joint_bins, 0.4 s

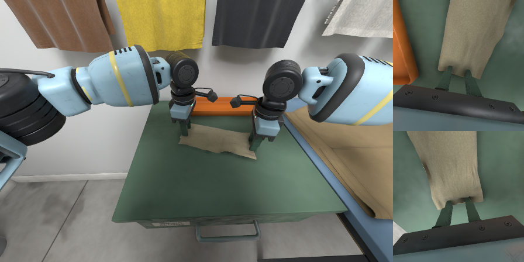R joints 136 41 -95 105 97 -90 -14, 519 -186 820, 0 -1 -100, 98 -21 0, 30. L joints 133 13 -93 77 97 -90 -40, 583 36 821, 0 -1 -100, -97 23 -1, 30. Torso joints 250. Base. Head 0 45. Camera 242 0 1152, 71 0 -71, 0 -100 0

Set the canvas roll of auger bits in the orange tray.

126 128 127 128 126 130 128 71 126 128 127 128 126 130 128 70 128 128 128 128 128 128
